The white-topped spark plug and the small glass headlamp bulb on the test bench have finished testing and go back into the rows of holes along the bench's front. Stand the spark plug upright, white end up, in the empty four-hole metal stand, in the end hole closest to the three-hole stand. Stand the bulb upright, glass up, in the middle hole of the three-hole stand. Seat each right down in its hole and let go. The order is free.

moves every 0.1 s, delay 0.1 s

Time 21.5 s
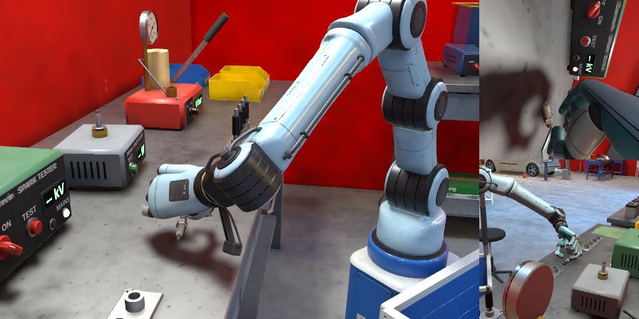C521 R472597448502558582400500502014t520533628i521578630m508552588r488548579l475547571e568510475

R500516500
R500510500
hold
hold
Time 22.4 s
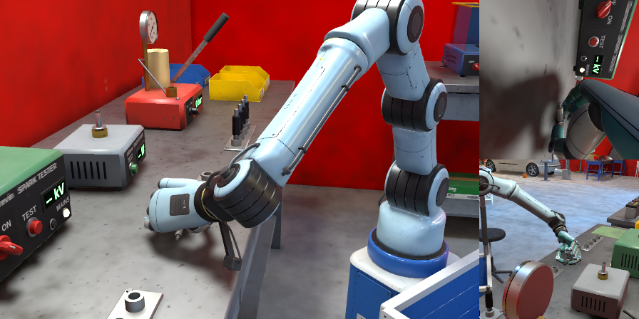C521 R472603448502558582400500502009t520537628i521574630m508552588r488548579l475547571e566512473

Rt500497500i500498500
Rt500500499i500498498r500500499l500500499
Rt501503498i501496497m500500497r500500497l500500497
R501500501t501507497i501493496m500500496r500500496l501500497
R500495500i501494498l501501497
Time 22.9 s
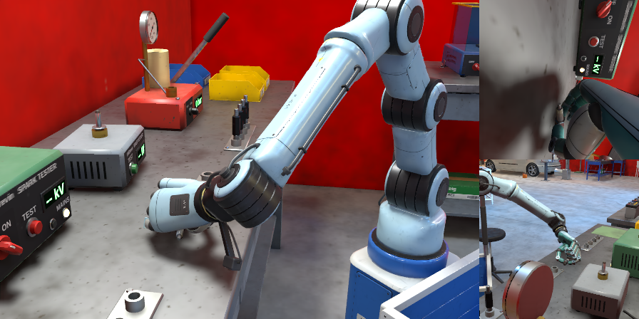C521 R472603448501558582400500502007t520537627i522572629m508552586r488548577l474547569e566512473

R500489500t501505499m500500496r500500497l501501497
R500482500t500503500i500497500m500500496r500500497l501501497
R500478500t500502500i500498500m500500496r500500497l500501497
R500476500m500500496r500501497l500500497
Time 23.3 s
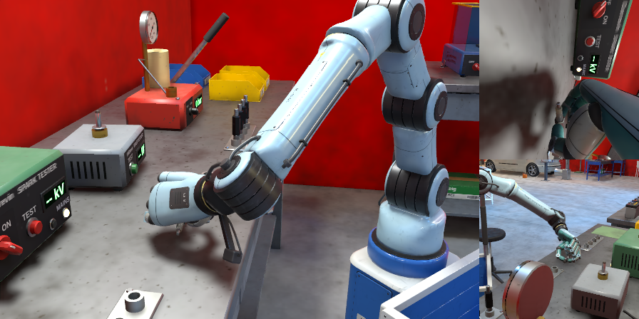C521 R472599449501558582400500502007t521537628i521571629m508552581r488548573l475548565e567511474

R500477500r500501497l500501498
R500484500t500504499i501496499m500501498
Rr500502499
hold
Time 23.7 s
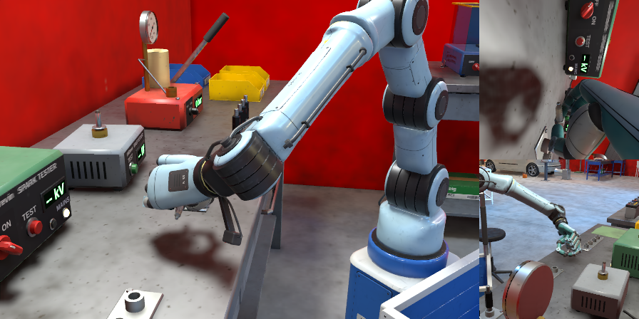C521 R472592448501558582400500502007t521537628i521571630m508552578r488549570l475549563e569509476

hold
hold
R499492493498501500500
R498485486494502500500
R497481480489504501500
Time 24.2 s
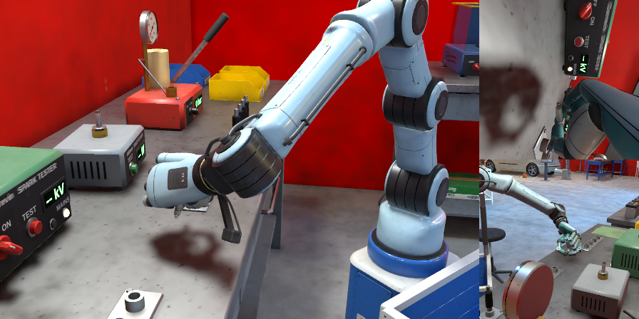C521 R472590447502559581400500502007t521537628i522571630m508553578r488550569l475549563e569509476

R496482478484505501500
R496485478480506501500
R496487478479507502500
R496489479478507503500i500495497r499500499
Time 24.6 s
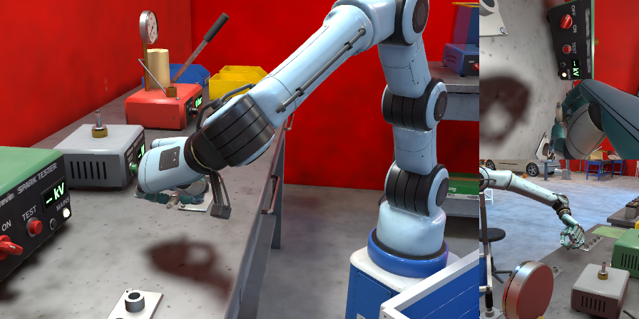C521 R471585439506573568400500509007t521537628i522571630m508553578r488550569l475549563e569508476

R496492478478507503500i500496498m500500499l500500499
R496493478478507503500
R496494477478507504500t500505498i501495498r500501499
R496496477479507504500t500506498m500501499r500501498l500501499
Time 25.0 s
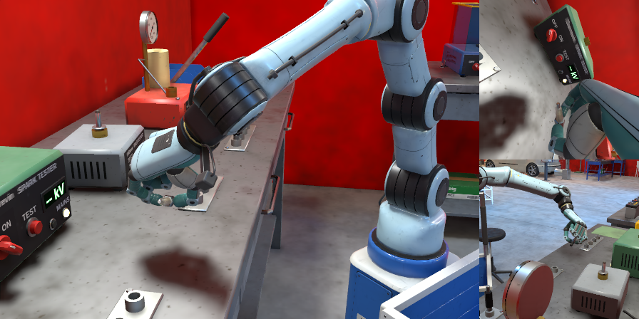C521 R469583430508589546402500517007t521537628i521571630m508553577r488550569l474549562e570507478

R497496477479507505500t500507497i501494497m500501498
R497498476479507505500i501493497
R497498476479507506500t501508496i502492496
R496499477479507506500t501508497l500500499
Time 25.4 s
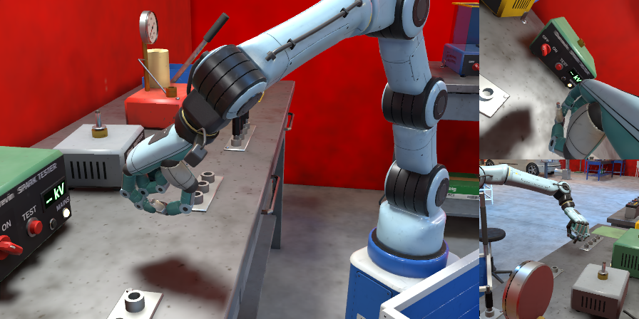C521 R468582421505598521403500526007t520537628i521571630m508554575r488551567l474550561e571506480

R496500477479506507500
R497500477479506507500
R497500477479506507500
R497501477479507508500
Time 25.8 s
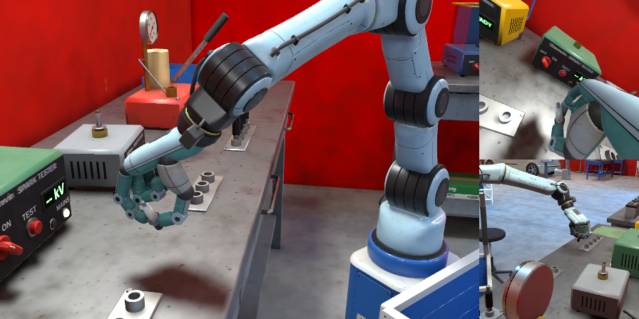C521 R466582411498600496406499534007t521538628i522571630m508554575r488551567l473550560e573505482

R497501476479507508500
R497500476480507509500
R497501476480507509500
R497503476481507510500
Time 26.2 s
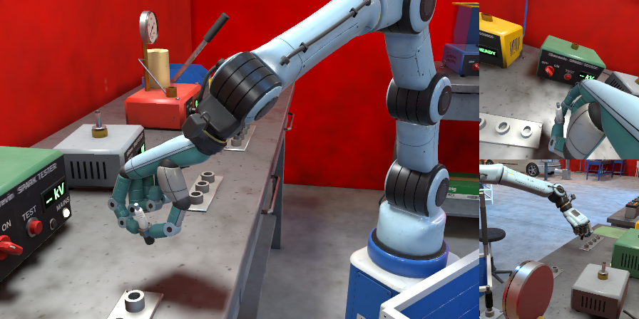C521 R464583401487595473409500542007t521538628i522571630m508554575r488551567l473550560e575504484

R497504475481507510500
R497510474483506509500
R496517474485505508500
R497521481490503506500
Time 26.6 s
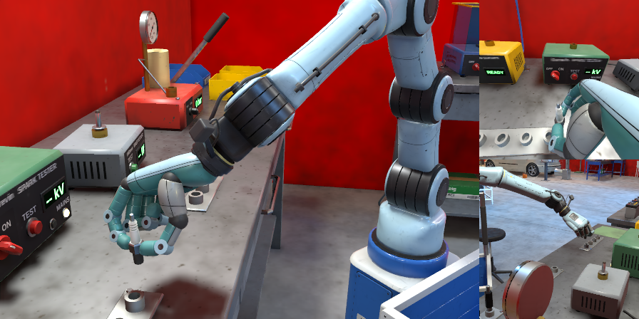C521 R462585392474585454413500549007t521538628i522571630m508554575r488551567l473550560e576505483

R499522489
R500515496
Rt500506497i500494497
R500502500t500504498i500496498
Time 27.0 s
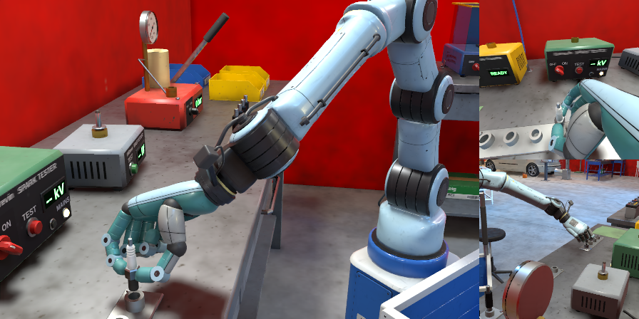C521 R462591387469581450414499551007t521538628i522571630m508554575r488551567l473550560e574508479

Rt500503499i500497499m500500501l501500501
Rr500500501
R500500500t500504499i500496499m500499502l501499502
R500502500499500500500r500499501
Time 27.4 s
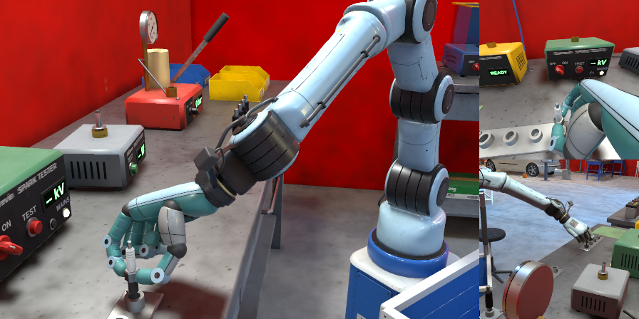C521 R462591387469581450414499551007t520537628i521571630m508554576r488551567l474550561e574508479

R499504500
R499506500
R500506500
R500506500
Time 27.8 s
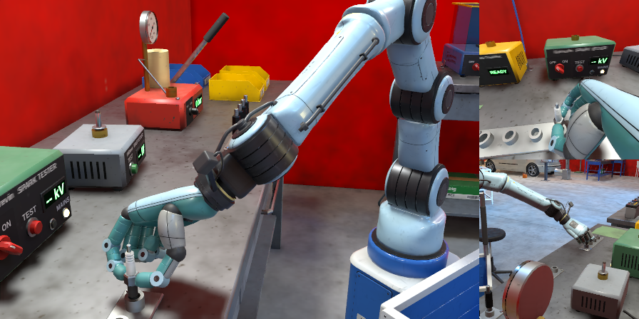C521 R461593387469580449414500551006t520538628i521570630m508553577r488550568l474549562e574508479

R500506500
R500504500
hold
hold
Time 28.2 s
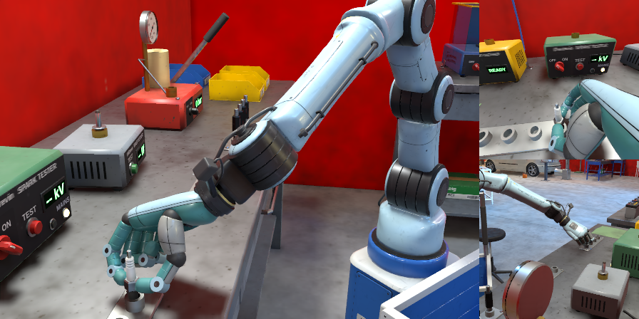C521 R461595387469580449414500551006t520538628i521570630m508553577r488550568l474549562e573509479

hold
R501503500
R501505500
R500507500
R500507500e498498498
